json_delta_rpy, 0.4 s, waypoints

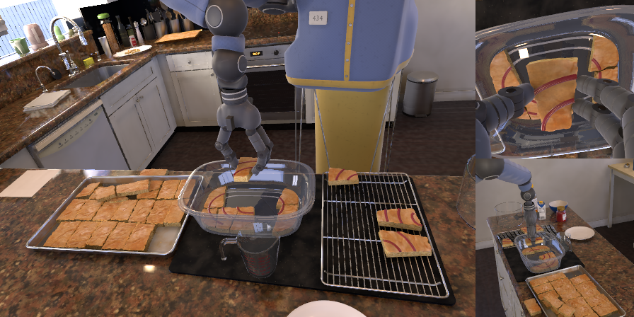R 677 -82 154, 3 2 -100, -8 100 1, 46, tips 0 -35 177, 15 33 178, -15 34 178. Base. Camera 1229 297 615, -67 -49 -55, -50 85 -15

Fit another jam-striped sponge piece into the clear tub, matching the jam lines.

{"arm": {"position": {"x": -5.5, "y": -34.1, "z": -13.5}, "rotation": {"roll": -1.0, "pitch": 2.0, "yaw": 6.3}, "grip": 0.28, "thumb": {"thumb_x": 0.0, "thumb_y": 2.0, "thumb_z": -0.3}, "index": {"index_x": 0.0, "index_y": -0.9, "index_z": -0.4}, "middle": {"middle_x": 0.0, "middle_y": -0.9, "middle_z": -0.4}}}
